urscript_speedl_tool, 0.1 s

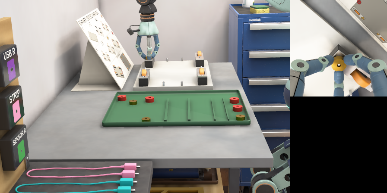R -2 410 2022, 0 100 1, -10 -1 99, 21, tips 0 -18 146, 17 9 146, -16 10 146. Base. Camera 1238, -1 28 96, 100 4 0

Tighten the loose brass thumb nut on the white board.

speedl(in_tool([0.001, 0.008, 0.000, 0.07, -0.01, 2.28]), a=5)
rq_move(243)
set_thumb([0.000, 0.000, 0.000])
set_index([0.000, 0.000, 0.000])
set_middle([0.000, 0.000, 0.000])
set_base([0.000, 0.000, 0.00])
